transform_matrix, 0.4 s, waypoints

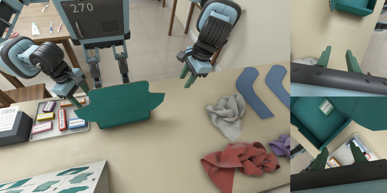R 474 -102 129, 14 23 -96, 86 -51 0, 58. L 518 305 194, -2 -17 -99, -100 1 2, 40. Base. Camera 869 43 627, -57 16 -80, 24 97 2
right matrix: 0.491 0.861 0.135 0.474 0.830 -0.509 0.226 -0.102 0.263 0.001 -0.965 0.129; gripper: 0.058
left matrix: -0.007 -1.000 -0.022 0.518 -0.985 0.011 -0.171 0.305 0.171 0.021 -0.985 0.194; gripper: 0.040
base: 0.000 0.000 0.000

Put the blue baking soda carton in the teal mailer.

right matrix: 0.112 0.993 0.034 0.497 0.959 -0.117 0.259 -0.163 0.261 0.004 -0.965 0.108
